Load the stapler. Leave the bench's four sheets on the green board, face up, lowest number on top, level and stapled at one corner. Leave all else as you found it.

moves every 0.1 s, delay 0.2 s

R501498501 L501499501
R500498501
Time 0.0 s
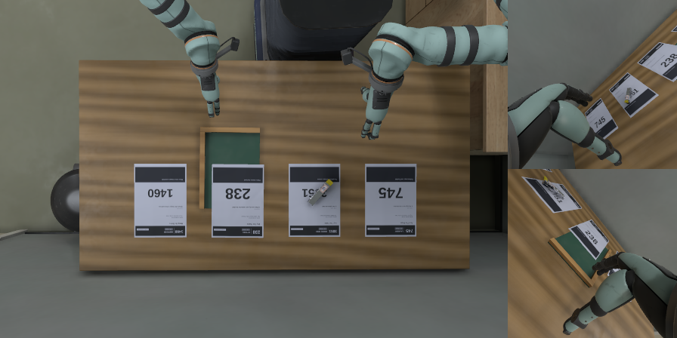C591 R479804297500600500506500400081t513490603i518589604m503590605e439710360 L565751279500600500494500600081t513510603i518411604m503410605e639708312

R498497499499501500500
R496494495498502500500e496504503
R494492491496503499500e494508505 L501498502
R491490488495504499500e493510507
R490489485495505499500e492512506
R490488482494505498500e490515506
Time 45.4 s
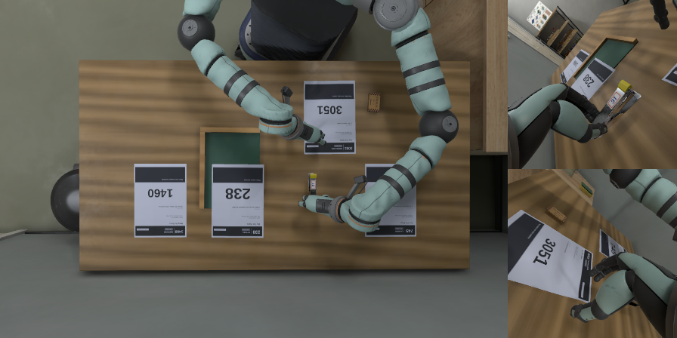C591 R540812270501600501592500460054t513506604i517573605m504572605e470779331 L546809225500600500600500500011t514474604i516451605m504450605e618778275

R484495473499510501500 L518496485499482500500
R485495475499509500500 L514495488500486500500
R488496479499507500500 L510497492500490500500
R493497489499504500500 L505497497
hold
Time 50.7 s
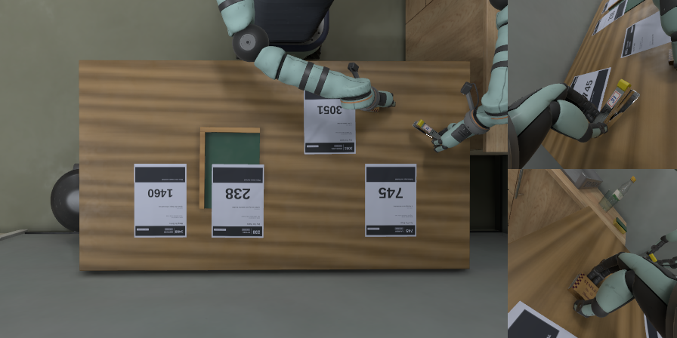C591 R591825295500600500600500493037t513514604i517565605m504564605e502784327 L630807268500600500565500576011t515474605i516451605m504451605e658774356

Rt500504500i500495500m500495500
Rt500504500i500495500m500495500
Rt500499500i500494500m499500500
Rt500502499i500498499m500499499
Rt500507499i500497499m500498499
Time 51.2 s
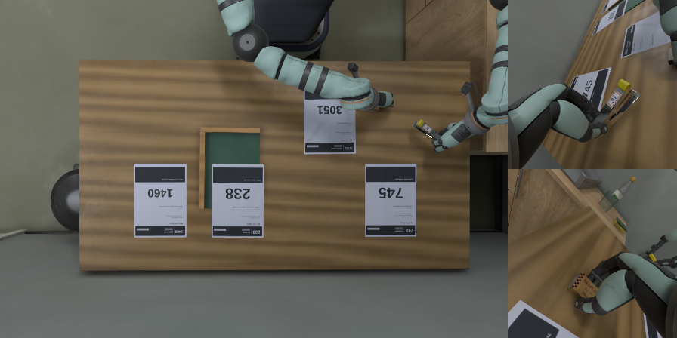C591 R591825295500600500600500493028t513518605i517558606m504558606e502784327 L630807268500600500565500576011t515474605i516451605m504451605e658774356

Rt500511498i500497499m500497499
Ri500496499
Ri500495499m500496499
Rt501508499
hold
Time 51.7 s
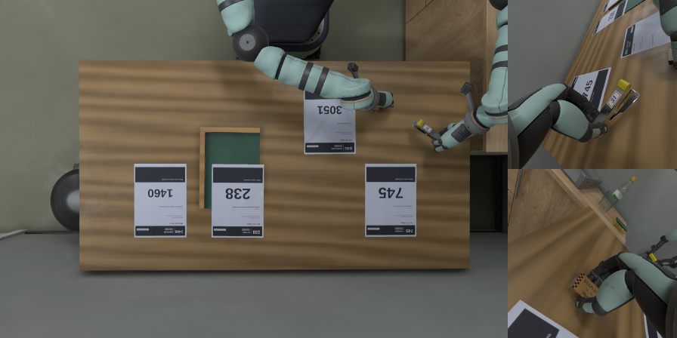C591 R591825295500600500600500493027t513519604i517558605m503558605e502784327 L630808268500600500565500576011t515474605i516451605m504451605e658774356

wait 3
R499498502
hold
hold
R499483502
R498469502
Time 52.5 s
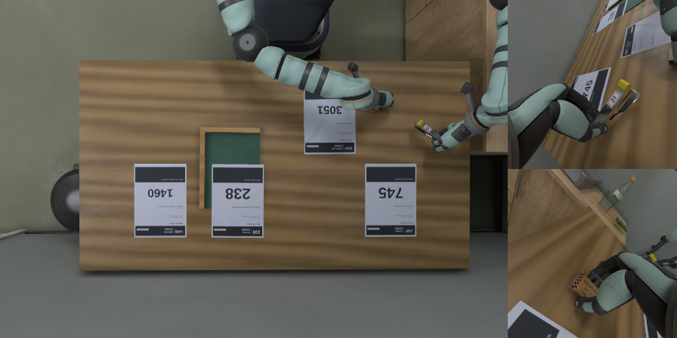C591 R591825295500600500600500493027t513518605i517558605m503558605e502784327 L630807268500600500565500576011t515474605i516451605m504451605e658774356

R495462501500501499500
R489461500501504498500 L497498503
R471472495503513496500e468487490 L485498506500497500500
R454486492506520494500 L471499511500494500500
R445494491507523493500 L459499515500492500500
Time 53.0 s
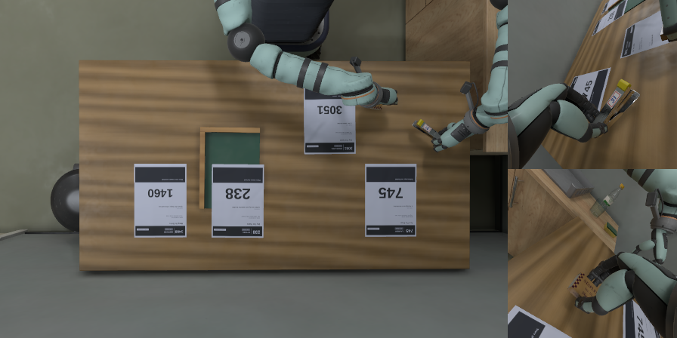C591 R588809295502600501599498488027t513518605i517558605m503558605e499777325 L629808269500600500564500577011t515474605i516451605m504451605e658774356

R443497491508525493500 L453498518500491500500
R444498491508525493500 L451498520500490500500
R445498491507524493500 L451500520500490501500
R445498491507524493500 L451499519500490501500
R445498491508525493500 L451499519500490500500
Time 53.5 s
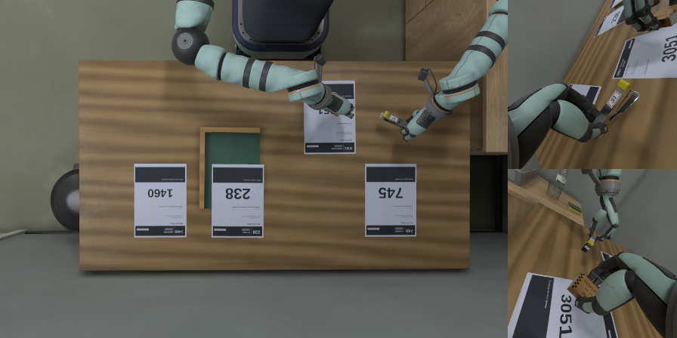C591 R559806290518598509583490445027t513518605i517558605m503558605e466776323 L606808277501600500550500586011t515474605i516451605m504451605e659771358

R445497491508525492500 L451499519500490500500
R445497491507524493500 L451499519501490501500
R445498491507524493500 L451499519501490501500
R446498492507524493500 L451500519500490501500
R447497492507524493500 L451499519500490501500
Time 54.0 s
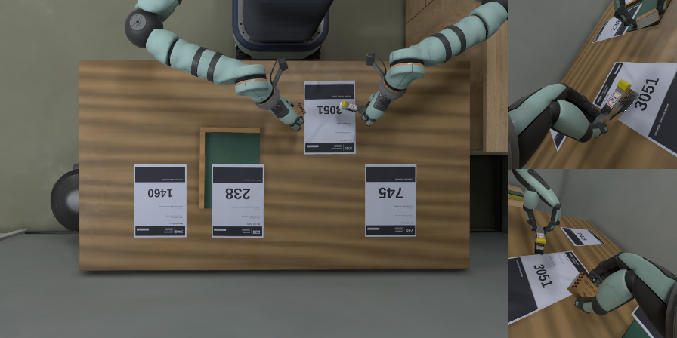C591 R530805284537593509547490412027t513518605i517558605m503558605e439776333 L579808287500600500533500594011t515474605i516451605m504451605e652770349

R448497492507524494500 L451499519500490500500
R456498493506520495500 L451500519500489500500
R467498495504515496500 L451500519500489501500
R482498498502509498500 L454503517500491501500
L457507515500493500500
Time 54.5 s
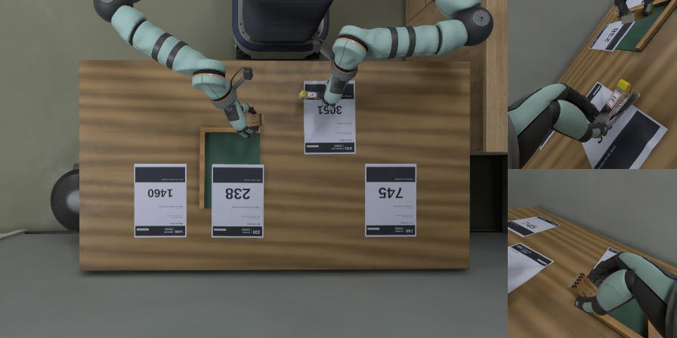C591 R503805279551586502506499400027t513518605i517558605m503558605e422773347 L552809297501600500514500599011t515474605i516451605m504451605e632767333

L464514510500495501500
L472520506500497501500
L479522503
L484520501
L491515501
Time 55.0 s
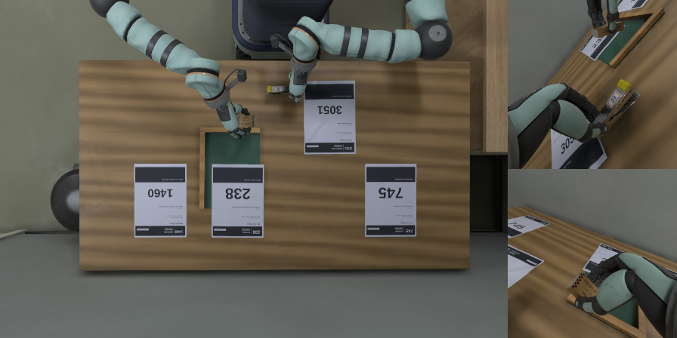C591 R500805278552586500500500400027t513518605i517558605m503558605e420772349 L531817302501600500504500600011t515474605i516451605m504451605e608766324

L497510501
hold
L501504502m500505499
L501504501
R500499500
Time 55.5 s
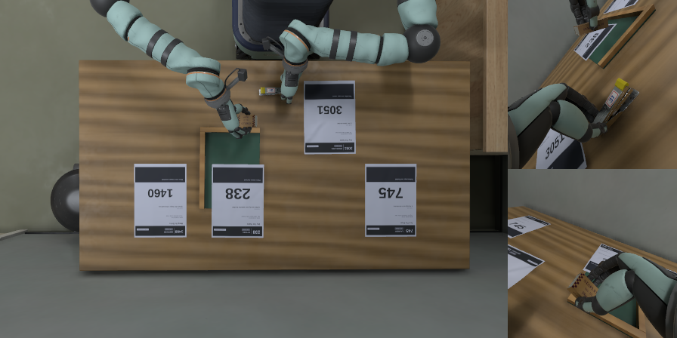C591 R500804279551586500501500400027t513518605i517558605m503558605e420772349 L527823302500600499504501600011t514474604i516451605m504451605e603770323

hold
hold
R501499500 Lm500506497
R502499499
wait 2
R501498501
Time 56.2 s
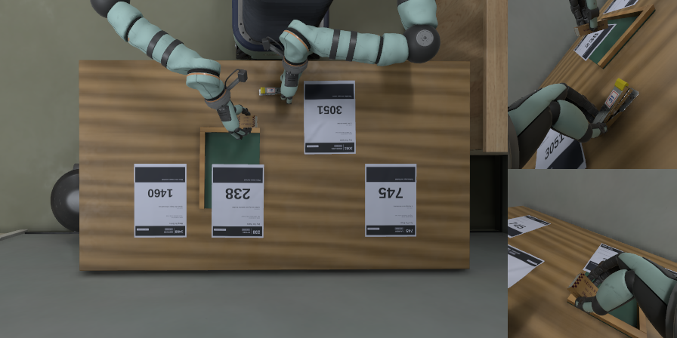C591 R501805278552586500501500400027t513518605i517558605m503558605e420772349 L527823302500600499504501600011t514474604i516451605m503450605e603771323

hold
Lt500489497i500507498m500503499
L501502501t501500500i500501500m500501500
Lt500501500i500499500m500499500
L502501501t500501500i500498500m500498500
L502497502t500501500i500498500m500498500
L501492502t500501500i500498500m500497500
L501486502t499507499i500491499m500491500
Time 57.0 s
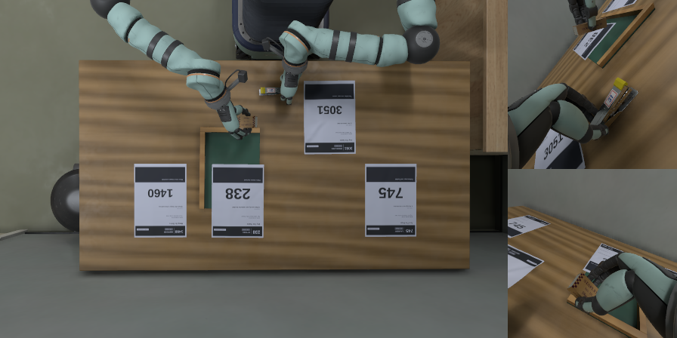C591 R501805278552586500501500400027t513518605i517558605m503558605e420772349 L527823302500600500504500600016t514477605i516448606m503448605e603771323

L501478501t499513499i501486499m500486500
L506473499500499503500t499516500i501483500m500483500
L515474495500499509500t499517500i501482500m501482500
R508500501 L525477491501500516500t500518500i501482500m501482500
R519501501 L533480489501499523500t500518499i501483499m501482500
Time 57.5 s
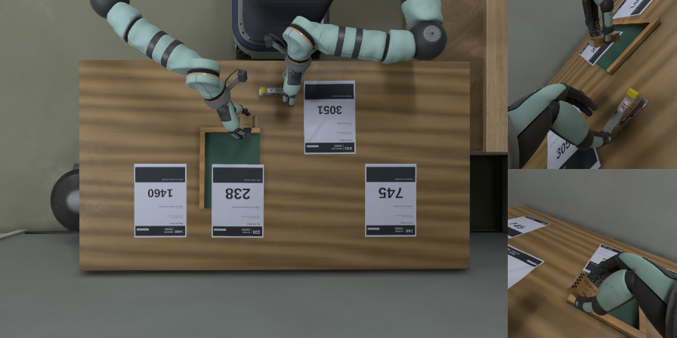C591 R500805278552586500501500400027t513518605i517558605m503558605e420772349 L529814302496600500503500600046t513490604i517432606m503432606e605765324

R527502501 L533483488500499526500i500488499m500487500
R530502501 L528486489500499526500
R530502501e519503482 L521488491501499526500
R530503501 L515489493501499527500
R530503502 L513490494500499527500
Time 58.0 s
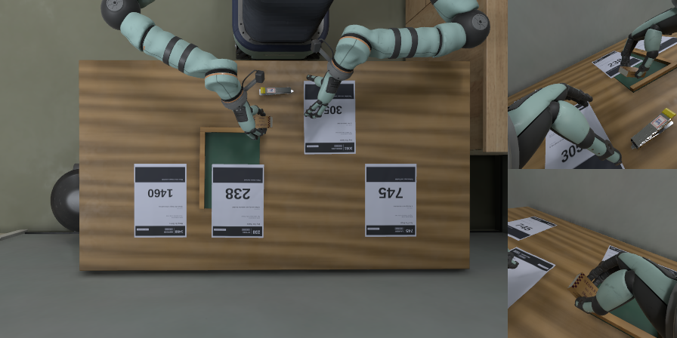C591 R512806278551586500501500400027t513518605i517558605m503558605e425774343 L543804295454589500502500600081t513510603i517412605m503411606e634774333

R530503502 L513491494500499527500
R529502501t499508498m500497499 L511492495500499524500
R527502501 L508493496500499519500
R519501502 L505496498500499513500
R508500502
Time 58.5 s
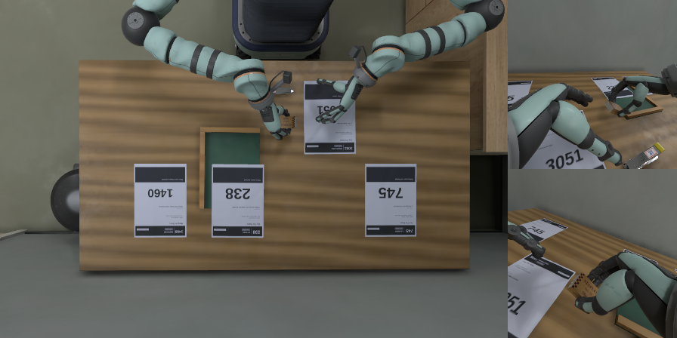C591 R529808278551586500501500400027t513518604i517558605m503558605e437776334 L549798292419558500500500600081t513511603i517413605m503411606e649786347

L499498501
hold
L499499501
hold
hold
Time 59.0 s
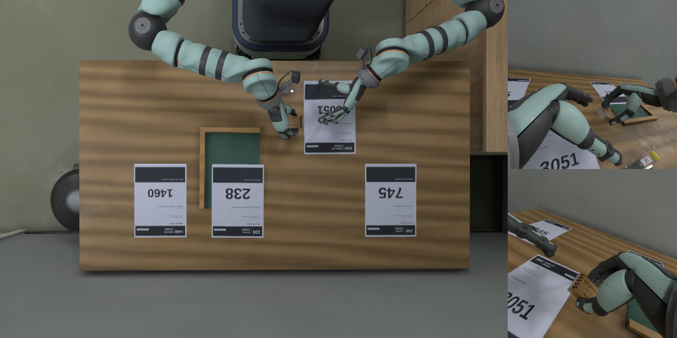C591 R532809279551586500501500400027t512518604i517558605m503558605e441777332 L549797291414552499499501600081t513511603i517413605m503411606e651789350

Rt501508499 L499500501
hold
hold
hold
hold
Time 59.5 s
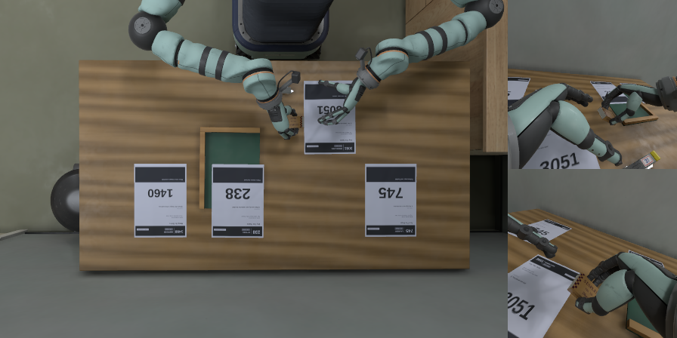C591 R532809278551586500501500400027t513518604i517558605m503558605e441777332 L549798291414552499499500600081t513511603i517413605m503411606e651790350

Li499498499m500514499
R499499501 Li497498499m500538488
Li496498499m501549467
Lm502536461
Lm502516469
hold
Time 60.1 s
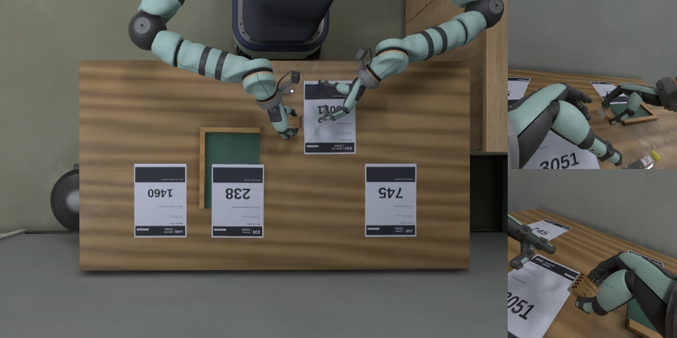C591 R532809278551586500501500400027t513518604i517558605m503558605e441777332 L549798291414552499499500600064t513511603i514412604m504456585e651790349

Lm500501495
hold
L497501501
L492506501
L489510501
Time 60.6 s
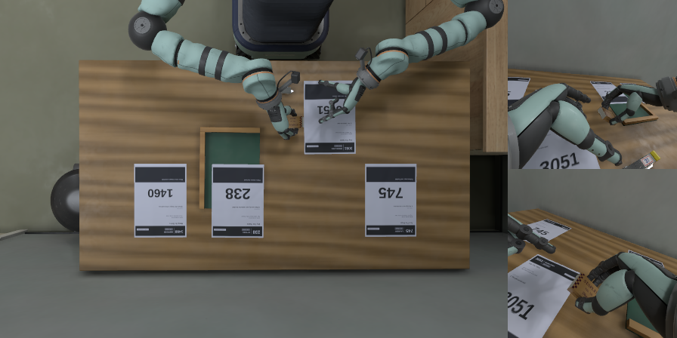C591 R532809278551586500501500400027t513518604i517558605m503558605e441777332 L549798291414552499499501600061t513511603i513411604m505464563e651790349

L488511501
Rt502509498 L488510501
L488509502500500500500
L488507502
L490505501
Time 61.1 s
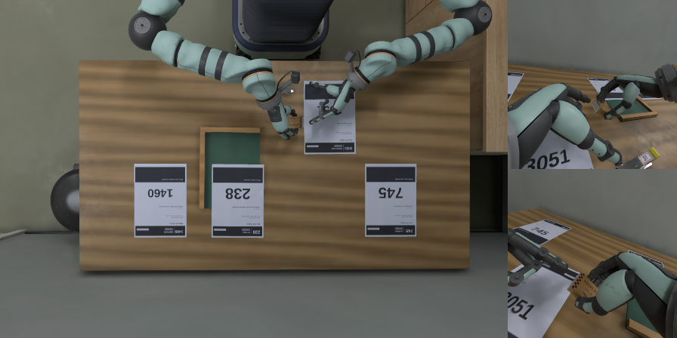C591 R532809278551586500501500400027t513519604i517558605m503558605e441777332 L543804291414552499499500600061t513511603i513411604m505464563e647796347

L492504501
L493503501
L493502501
L494502501
Rt500508499 L495501501
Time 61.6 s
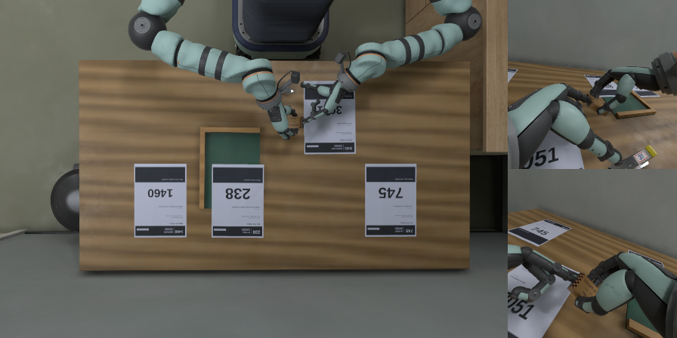C591 R532809278551586500501500400026t514519604i517558605m503558605e441777332 L538807291414552499499500600061t513511603i513411604m505464563e642800345

L497500501
hold
hold
Li500501500
hold
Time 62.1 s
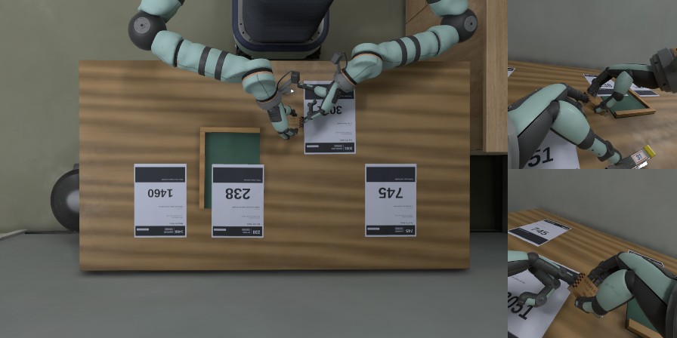C591 R532809278551586500501500400027t514519605i517558605m503558605e441777332 L537808291414552499499500600061t513511603i513411604m505464563e641802344

Re501497499
R500498502e501481499
Re502464500
Re506457501 L500498502
R500498501e509458502 Li500499500
Re512458503
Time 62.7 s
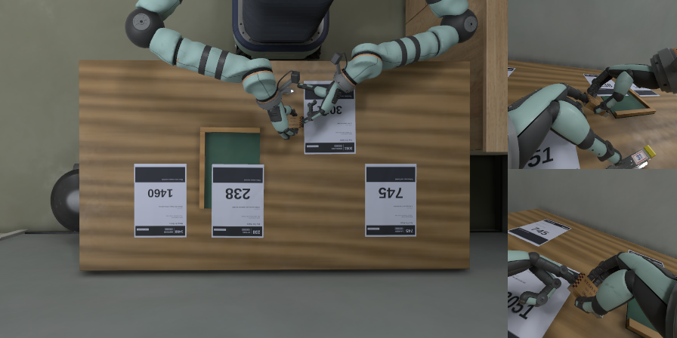C591 R532809279552586500501500400027t514519605i517558605m503558605e441769332 L537808291414552499499500600060t513511603i513412604m505464563e641802344

Re516460503
Re519462504 Le499501499
Re522463505
Re526466505 Li500501500
Re526469506
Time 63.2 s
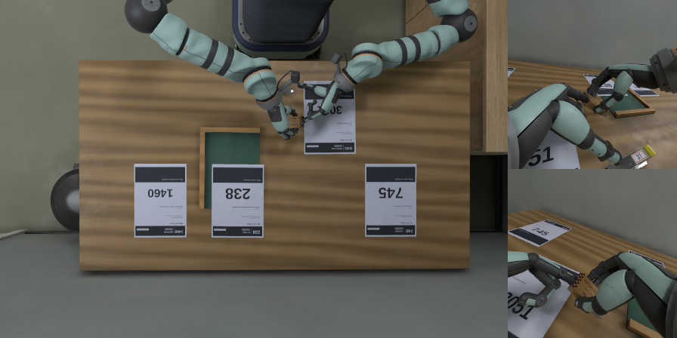C591 R532809278552585500501500400027t514519605i517558605m503558605e447746334 L537808291414552499499500600061t513511603i513410604m505464563e641802344

Re524476505
R499498501t499508498
hold
Li500502500
Li500503500
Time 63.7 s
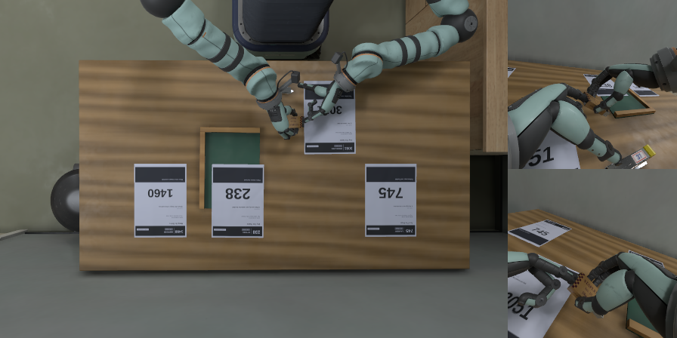C591 R532809279552586500501500400027t513519605i517558605m503558605e457732337 L537808291414552499499500600061t513511603i513411604m505464563e641802344

Li500503501
Li500504501
Li500505501
Li500505501
Li500505501
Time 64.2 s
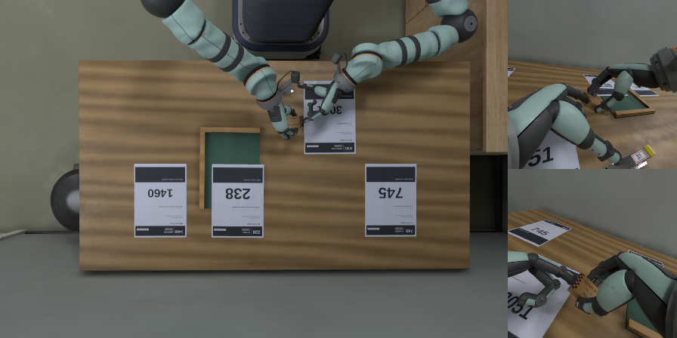C591 R532809279552586500501500400027t512518604i517557605m503558605e458732337 L537808291414552499499500600059t513511603i513414604m505464563e641802344

Rt502509498 Li500504501
Li500504501
L502497501i500504501
L507494501i500504501
L510492501
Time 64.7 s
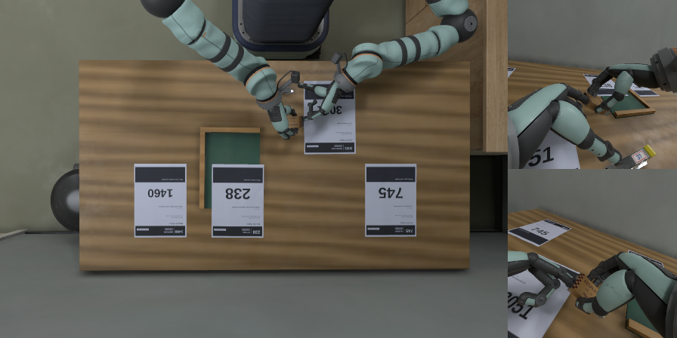C591 R532809279551586500501500400027t513518604i517557605m503558605e458732337 L537808291414552499499500600056t513511603i513421606m505464563e641802344

L511491502
L515490502500500499500
L520489501500500496500i500494499
L528488500500500490500i500489498
L537487499500500480500i500489498
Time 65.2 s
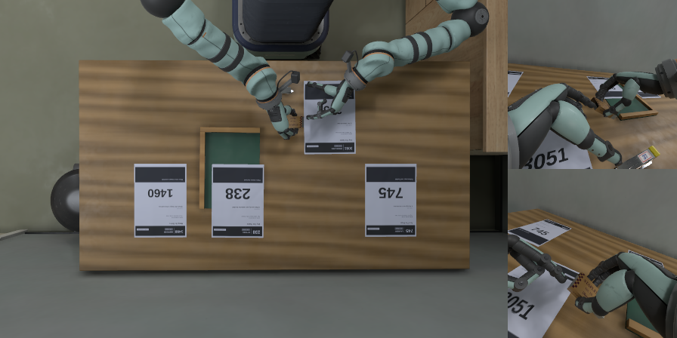C591 R532809278552586500501500400026t513519604i518558605m503558605e458732337 L544804291415553499499500600055t513511603i513424606m505464563e646797347

R499498501503502499500 L543487499501500473500i500493498
R498497499509506498500e514492501 L546488499501500470500
R497496496515511497500e515492501 L543489498500501471500
R496495495519515496500e504504496 L538490498500501474500
R496494495522516496500e493515492 L533491499501500477500
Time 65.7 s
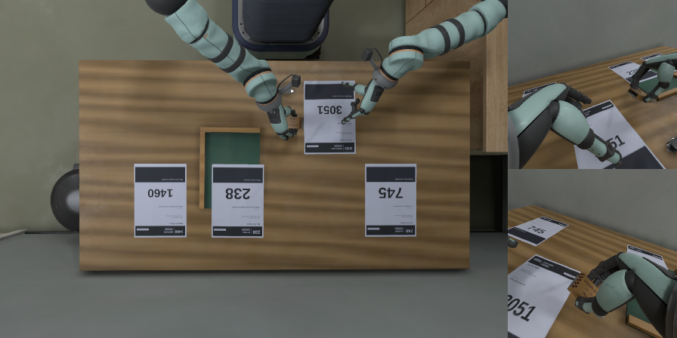C591 R532809278553584505494509401026t513519604i518558605m503558605e460730338 L567800290445583499499500600059t513511603i513414605m505464563e655775352

R495494495526518494500 L529492499500500479500
R495494496530521491500 L525493499500500482500
R497498498530523485500 L517495500500500488500
R501504500525525479500e485529490 L507497501500500494500
R503508502522526476500e477532493 L501498501
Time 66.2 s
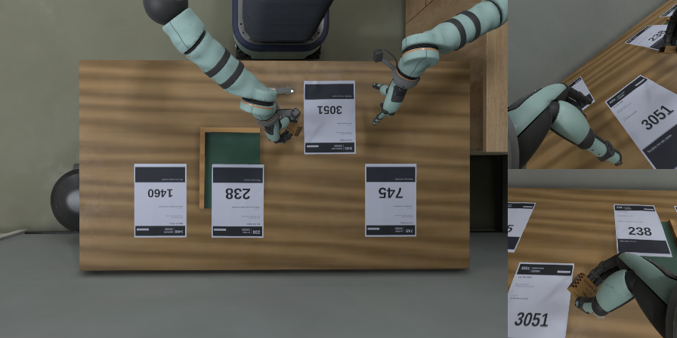C591 R530806275568570522467556424026t513519604i518558605m503558605e459736335 L585796289480598500500500600059t513511603i513415605m505464563e656764354

R504509503520527474500e476536495
R504509503518526475500e475536498
R504507504516523476500e479532500
R504507504512515479500e483532500
R503504502506506482500e485537500
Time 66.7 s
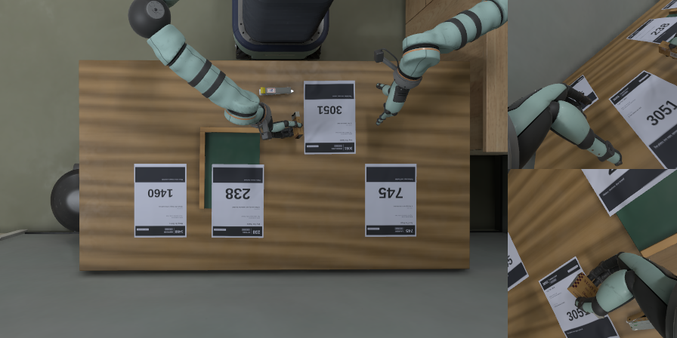C591 R533810275597525500476592470026t513519604i518558605m503558605e447751332 L586797289483599500500500600059t513511603i513415605m505464563e656763355

R501505501503501483500e485546501
R499504501501498483500e487552503
R499504501500497483500e490555505
R500504501499496483500e496555506
R500504501499497484500t500508499e501552507
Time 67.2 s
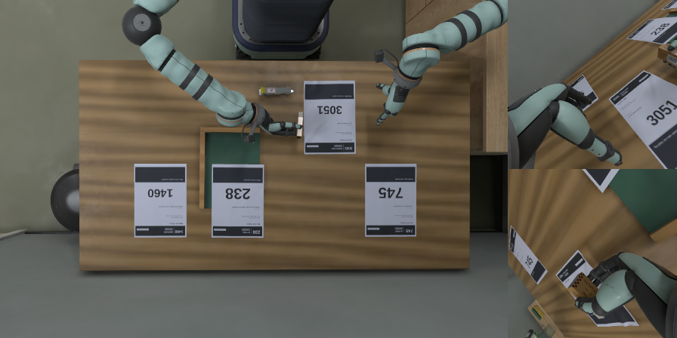C591 R535812275599492493506598481026t513519604i518558605m503558605e438772333 L586796289483598500500500600059t513511603i513415605m505464563e655763354

R500503501499497485500e504548508
R500502501499498489500
hold
hold
R500498502
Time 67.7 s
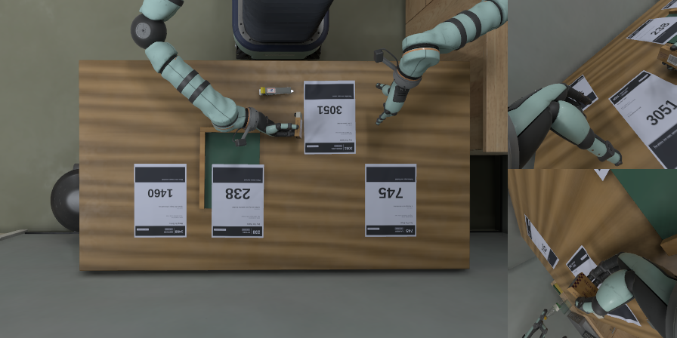C591 R534813275595468498531593481027t513518604i518558605m503558605e437796337 L586796289483599500500500600059t513511603i513415605m505464563e655764354

hold
hold
hold
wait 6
R499495501504498507500e504492495
R498492501509495516500e507479490
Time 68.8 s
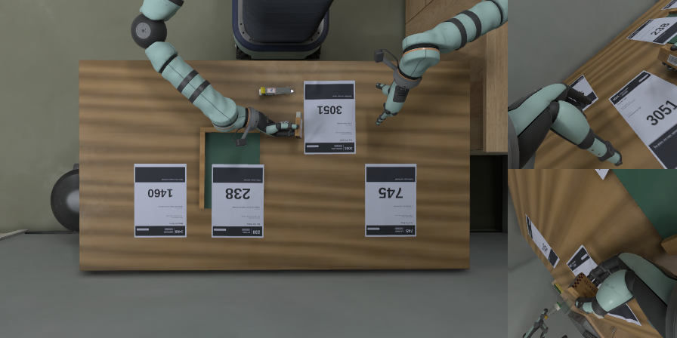C591 R534813275595468498531593481027t513518604i518558605m503558605e437797337 L586796289483599500500500600059t513511603i513415605m505464563e655764354

R498488501513493526500e515461482
R498486501515491533500e527447477
R495485500512489537500
R491484499506486539500
R485486500496483538500
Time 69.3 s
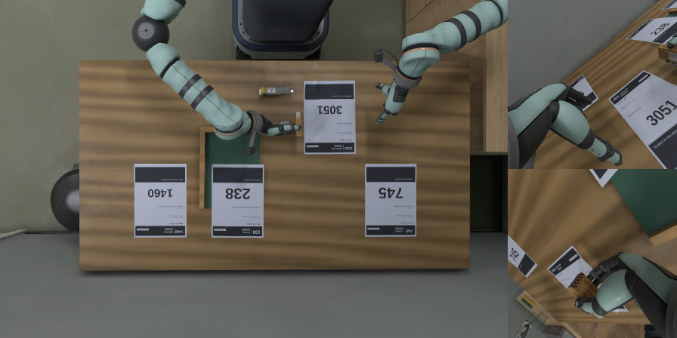C591 R534811275600503506497600500027t513518604i518558605m503558605e443781331 L586796289483599500500500600059t513511603i513415605m505464563e655764354

R481487501487479536500
R479488502484476535500
R479489503484476534500
R481490503484477533500 L499498501
R483492503485478531500e517477503
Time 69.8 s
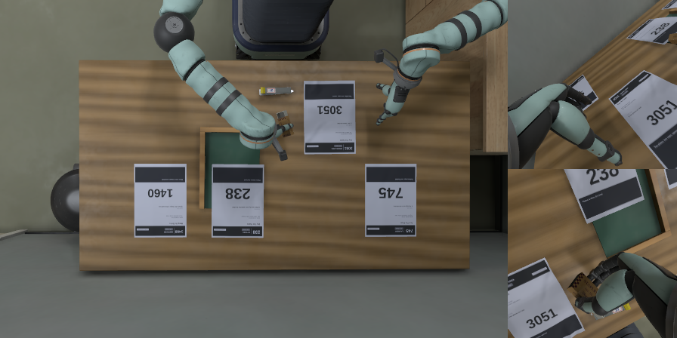C591 R524806275569567529437574478027t513518604i518558605m503558605e460758326 L586796289483599500500500600059t513511603i513415605m505464563e655763354

R486494503489482525500
R490495503493488517500
R495497503496494509500
R498499502
hold
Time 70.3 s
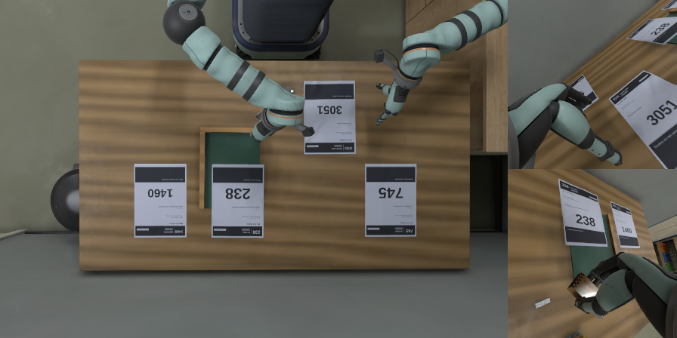C591 R514804275518595524425529441027t513518604i518558605m503558605e466747327 L586796289483598500500500600059t513511603i513415605m505464563e655763354

hold
hold
hold
R499498502
hold
R499499502
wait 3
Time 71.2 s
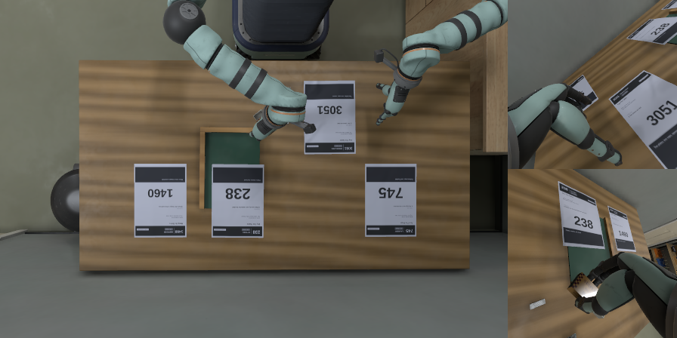C591 R514804276515596523425526439027t513518604i518558605m503558605e467747328 L586796289483598500500500600059t513511603i513415605m505464563e655763354

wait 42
R492501506495495494500 L504499500
R485503512490489487500 L509499499500500501500
R477505519485484481500 L513498499500501501500
R473507523481480476500 L517498498500502501500
R471508524479478473500 L521499497500502501500
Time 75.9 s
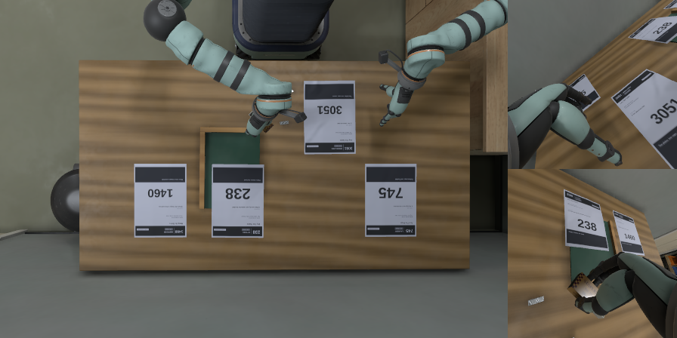C591 R510805279525596516436528429027t513518604i518558605m503558605e456748330 L589797288482598500500500600059t513511603i513415605m505464563e656764356

R471508523479478473500 L523500497500501502500
R472509523479478473500 L524500496500501502500
R473511523480478474500 L525499496500502502500
R476513519483481479500 L525499496
R480516513487487484500 L525500496500502501500
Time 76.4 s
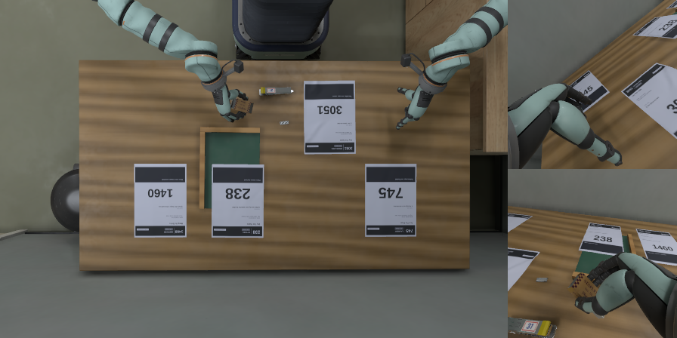C591 R496810291566575500483514402027t513518604i518558605m503558605e415764356 L601797286479598501503500600059t513511603i513415605m505464563e661764364

R486517506493494491500 L525500496500502502500
R492514501 L524500496500501502500
R495511501 L522500497500501501500
R494508501 L519499498500502501500
R494507501 L514499498
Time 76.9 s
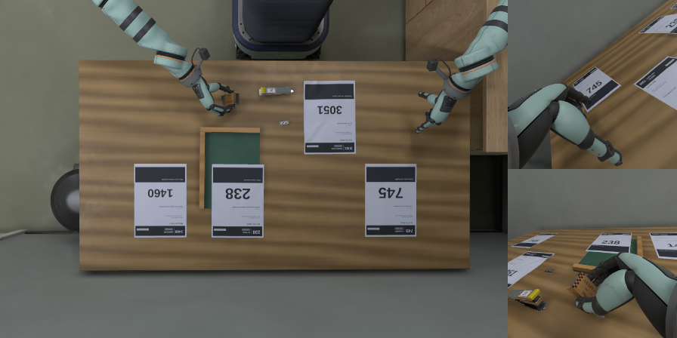C591 R489818295579562501501500400027t513518604i518558605m503558605e408767370 L615797283475597502506500600059t513511603i513415605m505464563e664763370

R495506501 L510499499
R497503501
Rt499509498m501497499
hold
hold
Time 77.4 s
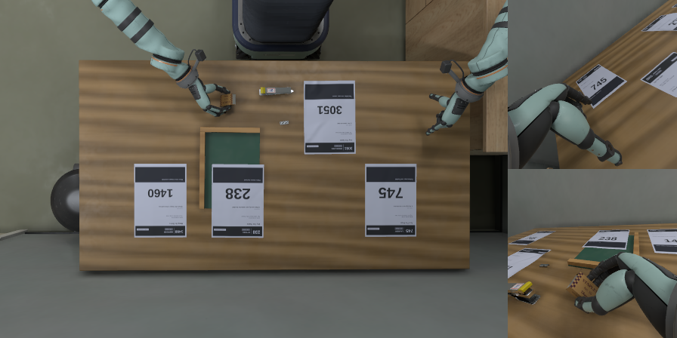C591 R486821295579562501501500400027t514518605i518558605m503558605e407768371 L620798283475597502508500600059t513511603i513415605m505464563e665763372

hold
hold
L500497500
hold
L499498501
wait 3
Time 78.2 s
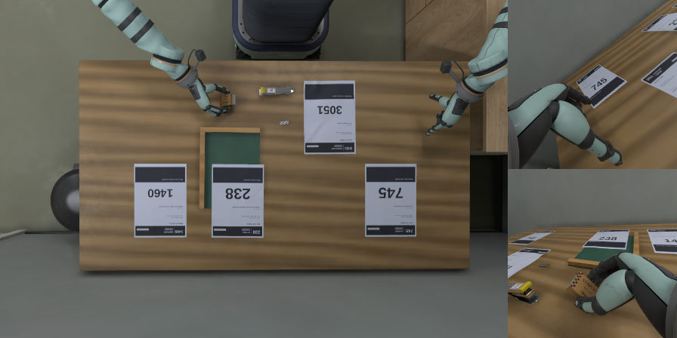C591 R486821295579562501501500400026t514519604i518558605m504558605e407768371 L620797282475597502508500600059t513511603i513415605m505464563e665763372

hold
hold
hold
hold
hold
hold
hold
hold
hold
hold
Rt497508498
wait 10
Rt499509499
hold
hold
hold
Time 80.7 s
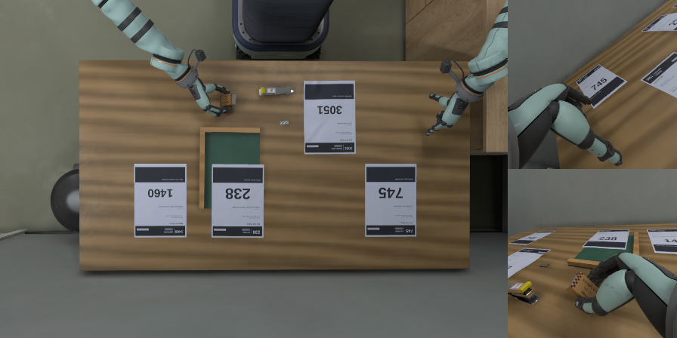C591 R486821295579562501501500400027t513518604i518558605m504558605e407768371 L620797282475597502508500600059t513511603i513415605m505464563e665763372

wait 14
Rt500509498m499497500
R500499501
R500488501
R500474501
R505465502499498501500
